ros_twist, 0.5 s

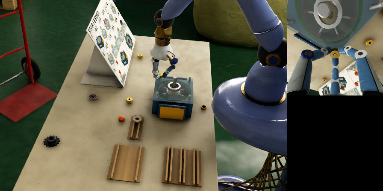R 467 -61 99, 0 0 -100, 95 32 0, 20, tips 0 -19 145, 15 9 145, -15 9 145. Base. Camera 167 1191 980, 22 -76 -61, -95 -31 4

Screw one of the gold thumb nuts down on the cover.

twist: {linear: {x: -0.001, y: 0.002, z: -0.003}, angular: {x: 0.00, y: -0.01, z: -2.24}}
gripper: {position: 0.005}
thumb: {thumb_x: 0.000, thumb_y: 0.000, thumb_z: 0.000}
index: {index_x: 0.000, index_y: 0.000, index_z: 0.000}
middle: {middle_x: -0.002, middle_y: -0.001, middle_z: 0.001}
cmd_vel: {linear: {x: 0.000, y: 0.000}, angular: {z: 0.000}}
